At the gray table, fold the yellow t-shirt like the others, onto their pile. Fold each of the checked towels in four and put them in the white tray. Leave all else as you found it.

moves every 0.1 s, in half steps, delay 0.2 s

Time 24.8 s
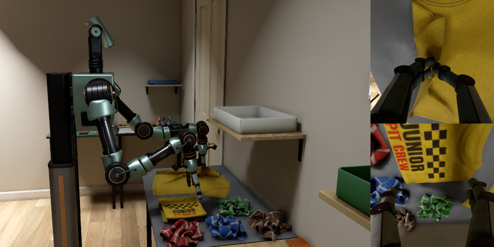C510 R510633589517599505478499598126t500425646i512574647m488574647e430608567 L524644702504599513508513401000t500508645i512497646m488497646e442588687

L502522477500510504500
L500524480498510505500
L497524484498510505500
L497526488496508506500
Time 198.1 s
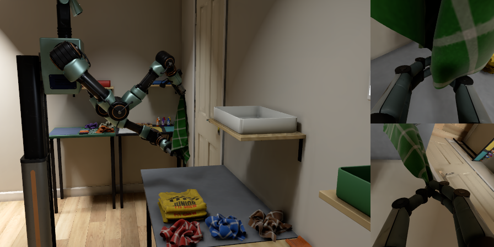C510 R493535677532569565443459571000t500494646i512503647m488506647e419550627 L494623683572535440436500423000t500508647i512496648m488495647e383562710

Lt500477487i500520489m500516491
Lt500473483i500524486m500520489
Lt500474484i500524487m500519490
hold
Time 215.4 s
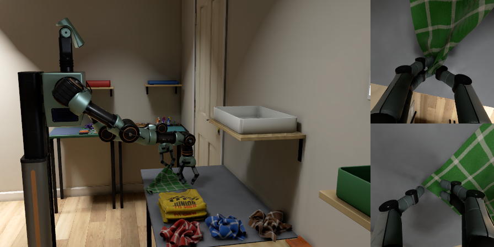C510 R503652666503600508407500537028t500477645i512522646m488522646e430576628 L475651726521597488404518477000t500503644i512496648m488498645e384598715

R496498497
hold
R494496496
hold
hold
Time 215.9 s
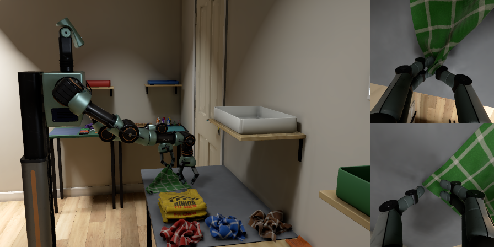C510 R503652665503600508407500537028t500477645i512522646m488522646e430577627 L475651726521597488404518477000t500503644i512496648m488498645e384598715

hold
R497518508500506500500
R497534512500512500500
R495526509500510500500
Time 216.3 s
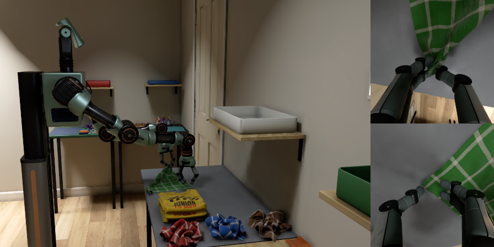C510 R502652665503600508407500537028t500477645i512522646m488522646e429578627 L474651726521597488404518477000t500503644i512496648m488498645e384598715

hold
R496498500
hold
hold
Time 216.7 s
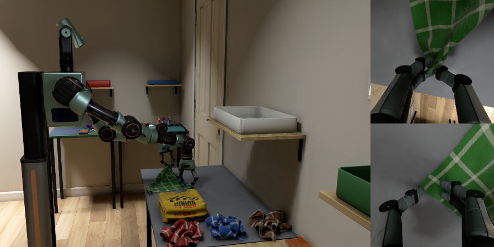C510 R502657667503600508410500543028t500477645i512522646m488522646e433572629 L475652726521597488404518477000t500503644i512496648m488498645e384598715

R496496497
hold
R496498497
R496500497
R496500497
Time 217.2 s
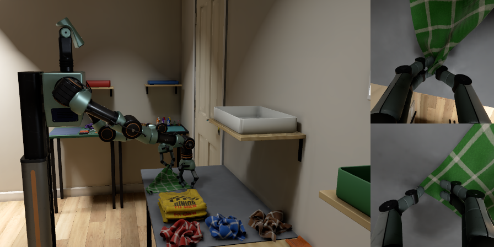C510 R502657667504600508410500543028t500477645i512522646m488522646e433572629 L475651726521597488404518477000t500503644i512496648m488498645e384598715

R495502498
Ri500500501
hold
hold
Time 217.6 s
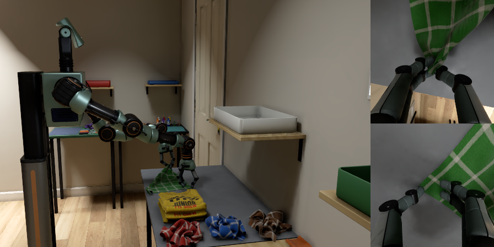C510 R503657668503600508410500543028t500477645i512522646m488522646e434570629 L474651726521597488404518477000t500503644i512496648m488498645e384598715

Ri500501501
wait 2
Rt500504500i500496500m500496500
R496502495
Rt500504500m500496500
Rt500504500i500496500m500496500
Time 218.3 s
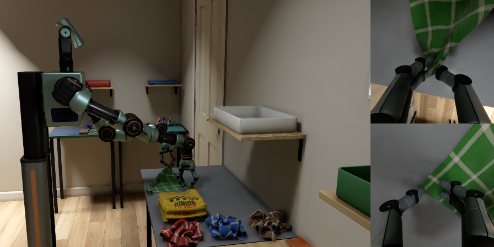C510 R502657668503600508410500543025t500478645i512521646m488520646e435570629 L474651726521597488404518477000t500503644i512496648m488498645e385598715

Rt500504500m500496500
Rt500504500i500496500m500496500
R496502497t500504500m500496500
Rt500504500i500497500m500496500
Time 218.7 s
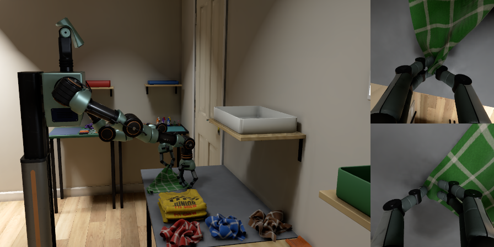C510 R503657668503600508410500543016t500483645i512517646m488515646e434570629 L474651726521597488404518477000t500503644i512496648m488498645e385598715

Rt500504500i500497501m500496500
R496504495t500504500i500497501m500496500
Rt500504500i500497501m500495500
R496502495t500504500i500496500m500495500
